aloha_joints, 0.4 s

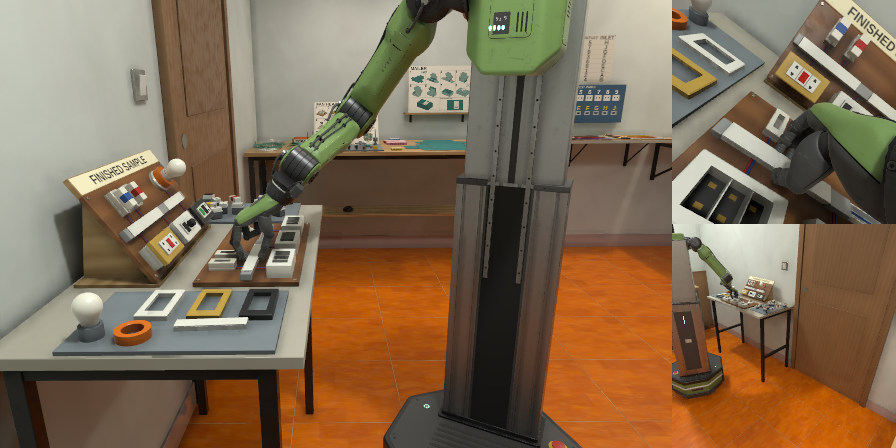R joints -18 39 97 -64 78, 353 -463 832, 2 0 -100, 50 -87 1, 17, tips 16 32 124, 24 65 125, 6 64 125, -10 43 56. Torso joints 831. Base. Camera 1151 182 1200, -84 -46 -28, -48 88 -1
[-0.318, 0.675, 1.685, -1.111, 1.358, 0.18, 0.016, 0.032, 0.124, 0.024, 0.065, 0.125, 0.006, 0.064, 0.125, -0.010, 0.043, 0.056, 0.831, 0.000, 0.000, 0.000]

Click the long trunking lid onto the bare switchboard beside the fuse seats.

[-0.293, 0.649, 1.623, -1.077, 1.329, 0.03, 0.019, 0.066, 0.108, 0.021, 0.047, 0.119, 0.005, 0.049, 0.118, -0.010, 0.043, 0.057, 0.830, 0.000, 0.000, 0.000]
